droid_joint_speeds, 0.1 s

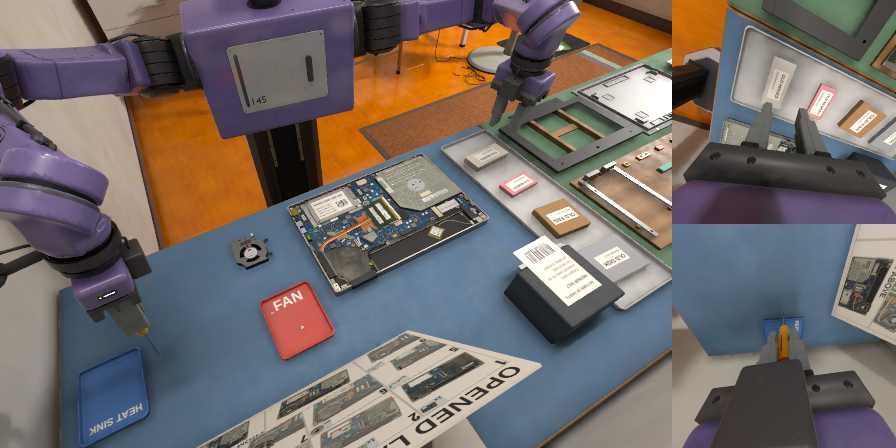R joints 126 47 60 86 -42 -106 -42, 574 -313 962, 11 -13 -99, 95 31 6, 16. L joints 107 101 90 124 -34 -133 6, 350 429 922, -1 0 -100, 93 37 -1, 34. Torso joints 632. Base. Camera 846 -97 1390, -60 16 -78, 31 95 -4

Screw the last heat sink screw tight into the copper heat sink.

[-0.20, -0.14, 0.44, 0.33, 0.15, -0.25, -1.23, 1.00, 0.00, 0.00, -0.01, 0.00, -0.01, 0.01, -0.01, 0.64, 0.002, 0.000, 0.000, 0.00]
